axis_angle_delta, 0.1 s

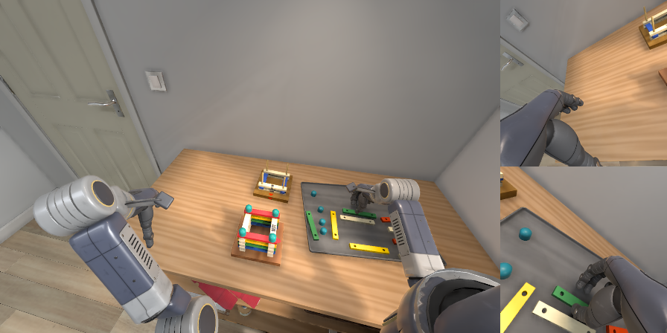R 466 -528 46, 0 0 -100, 89 -46 0, 23, tips 15 28 125, 24 66 125, 6 66 125, -10 40 66, -21 39 60. L 456 143 203, 0 0 -100, -99 12 0, 96, tips 15 12 123, 21 -106 124, 4 -106 125, -13 -107 122, -28 -104 102. Base. Camera 116 -23 625, 75 -19 -64, -24 -97 0

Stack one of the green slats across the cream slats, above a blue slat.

right position: 0.0 0.0 -0.3; gripper: 2.3; thumb: 0.0 0.0 0.0; index: 0.0 0.0 0.0; middle: 0.0 0.0 0.0; ring: 0.0 0.0 0.0; little: 0.0 0.0 0.0
left position: 0.0 0.0 0.0
base: 0.0 0.0 0.0
